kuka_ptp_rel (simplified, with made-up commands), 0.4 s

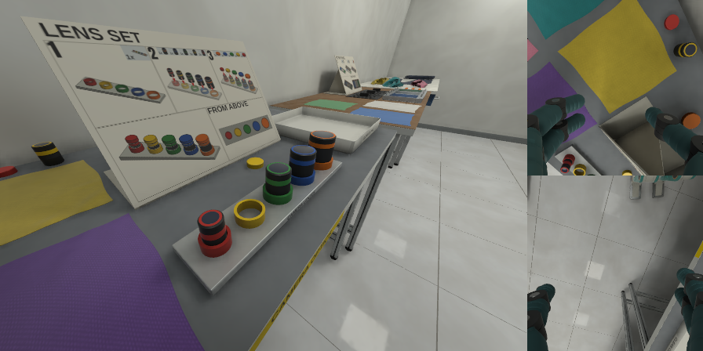R joints 82 83 -38 115 104 -108 -35, 412 -295 255, 1 0 -100, 0 100 0, 126, tips 0 -75 146, 12 74 147, -12 74 147. L joints 88 134 -70 122 -65 85 42, 269 491 243, 0 0 -100, 85 52 0, 65, tips 0 42 146, 12 -40 146, -12 -40 147. Torso joints 447. Base. Head 20 32. Camera 189 31 210, 80 29 -53, 34 -94 0

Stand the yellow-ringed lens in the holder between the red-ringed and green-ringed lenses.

L: PTP_REL {A1 -4.41, A2 -3.11, A3 -3.39, A4 -9.79, A5 -1.45, A6 -3.89, A7 6.98}
L: GRIP(65.4)
